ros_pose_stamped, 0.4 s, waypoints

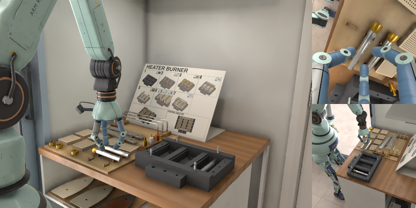R 360 76 55, 0 0 -100, 100 0 0, 34, tips 0 -25 147, 22 13 147, -22 13 147. Base. Camera -246 -577 405, 77 59 -24, 61 -79 2
pose: {position: {x: 0.3597, y: 0.0759, z: 0.0546}, orientation: {x: 0.706, y: 0.709, z: 0.002, w: 0.002}}
gripper: {position: 0.0341}
thumb: {thumb_x: 0.0000, thumb_y: -0.0248, thumb_z: 0.1468}
index: {index_x: 0.0217, index_y: 0.0128, index_z: 0.1470}
middle: {middle_x: -0.0217, middle_y: 0.0128, middle_z: 0.1471}
base: {forward: 0.0000, left: 0.0000, turn_left: 0.000}

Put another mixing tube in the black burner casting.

pose: {position: {x: 0.3596, y: 0.0750, z: 0.0279}, orientation: {x: 0.706, y: 0.709, z: 0.001, w: 0.001}}
gripper: {position: 0.0340}
thumb: {thumb_x: 0.0000, thumb_y: -0.0246, thumb_z: 0.1468}
index: {index_x: 0.0220, index_y: 0.0128, index_z: 0.1469}
middle: {middle_x: -0.0220, middle_y: 0.0129, middle_z: 0.1469}
